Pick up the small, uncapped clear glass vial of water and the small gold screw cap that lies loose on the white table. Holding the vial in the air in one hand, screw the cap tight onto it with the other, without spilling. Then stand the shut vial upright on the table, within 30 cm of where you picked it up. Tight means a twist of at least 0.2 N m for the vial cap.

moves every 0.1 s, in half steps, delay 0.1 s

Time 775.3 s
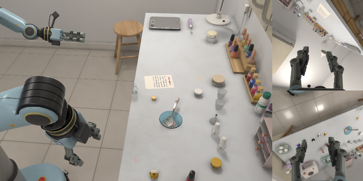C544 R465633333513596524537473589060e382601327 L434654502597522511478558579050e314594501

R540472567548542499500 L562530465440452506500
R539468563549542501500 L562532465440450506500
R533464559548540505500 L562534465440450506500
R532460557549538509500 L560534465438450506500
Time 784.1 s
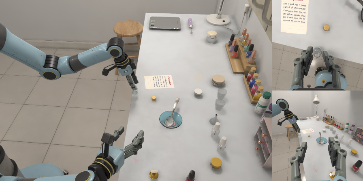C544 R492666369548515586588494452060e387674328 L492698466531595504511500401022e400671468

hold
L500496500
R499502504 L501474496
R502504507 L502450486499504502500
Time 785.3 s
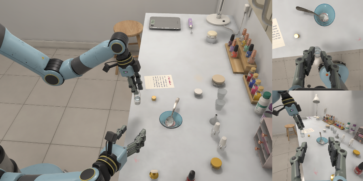C544 R494670373548515586588494452060e388673330 L496679436527596490473497404017e411663448

R504506509 L511458391495542495500
R504506509 L512458389495542495500
R504506507 L511460391495540495500
R502504507 L510460397495536495500
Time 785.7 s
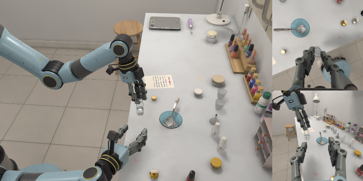C544 R495671375548515587588494452060e389672332 L499671414525594479446496416017e415656435

R502504507 L508464411495532495500
R502504507 L507470423495528495500
R503504505 L506478441495522495500
R501502504 L505482458495516495500
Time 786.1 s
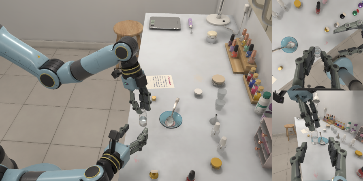C544 R495672376548515586588494452060e389672333 L501665397523593472429496429017e418647426

L502488478
hold
hold
R500500500
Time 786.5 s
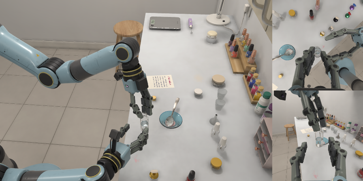C544 R496672377548515586588494452060e389672333 L502662389522592468423496437017e419644424

hold
hold
hold
hold
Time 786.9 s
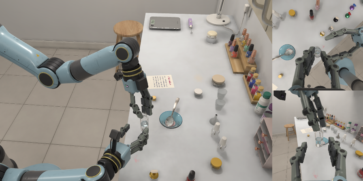C544 R496673377548515586588494452060e389672333 L502662389522592468423496437017e419644424

R510504515499500498488
R523510531
R529514543
R530514542
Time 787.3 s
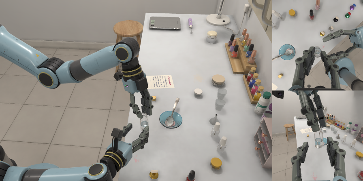C544 R498674380548515586588493453048e391670335 L502662389522592468423496436017e419644424

R523512536
R517508528
R510504515
hold
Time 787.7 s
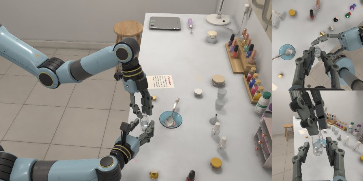C544 R503677387548515586588493453048e396665338 L502662389522592468423496436017e419644424

hold
R498500499
hold
R498500499500500500460
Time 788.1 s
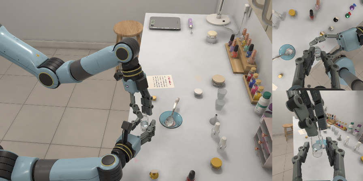C544 R504677388548515586588493452048e397665339 L502662389522592468423496436017e419644424

R498498499500500500460
R500498500500500500460
R500498500500500500463
L498500499
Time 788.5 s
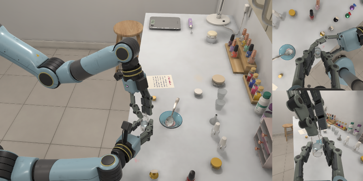C544 R504677388548515586588493452027e396665339 L502662389522592468423496436017e419644424

hold
hold
hold
hold
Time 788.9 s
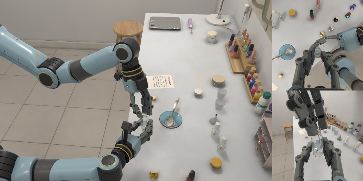C544 R504677388548515586588493452026e396665339 L502662389522592468423496436017e419644424

hold
R499496502
hold
hold
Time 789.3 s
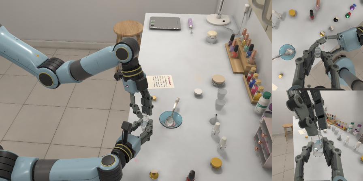C544 R504677388548515586588493452026e396665339 L502662389522592468423497436017e419644424

L498500499500500500530
hold
hold
hold
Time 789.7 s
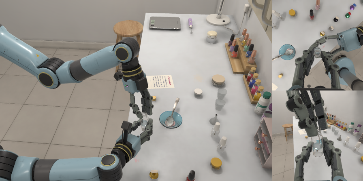C544 R504676388548515586588493452026e396665339 L502662389522592468423496437024e419644424

hold
hold
L500486506500498500500
L502466517502496501500
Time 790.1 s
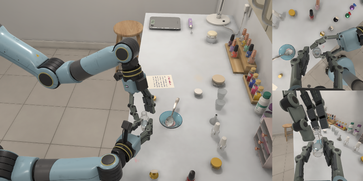C544 R504676388548515586588493452026e397665339 L502662389522592468423496437047e419645424

L504472545501486502500
L509512581503474503500
L513552610505462504500
L518568621505458504500
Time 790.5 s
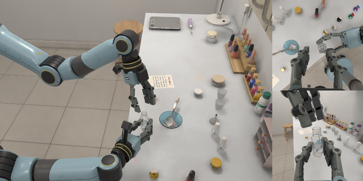C544 R504676388548515586588493452026e397665339 L502659397524593471429496429047e420645428

L521568620506456502500
L521568620504456501500
L521570618504456499500
L523570618503456497500
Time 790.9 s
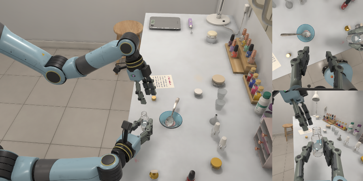C544 R504676388548515586588493452026e396665339 L507673422529594482454498411047e418653441

L524570615503456497500
L526568609503456497500
L523564598502460494500
L520556584502466494500
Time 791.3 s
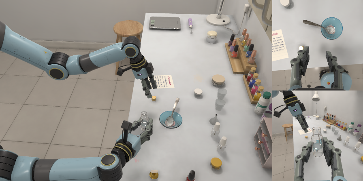C544 R504676388548515586588493452026e396665339 L512687445534594493483499401047e416657453

L517544567502472494500
L515534552501478496500
L510522532501486496500
hold
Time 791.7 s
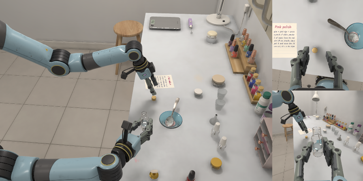C544 R504676388548515586588493452026e396665339 L515697459538593501502500400047e415658459

L499500502
hold
hold
L497514497500500508494
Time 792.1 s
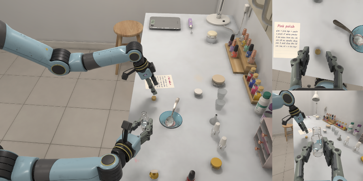C544 R504676388548515586588493452026e397665339 L516699462539592503506500400047e415658459

L495528496499500518500
L497544497498500522500
L499550498499500518500
L499550498499500512500
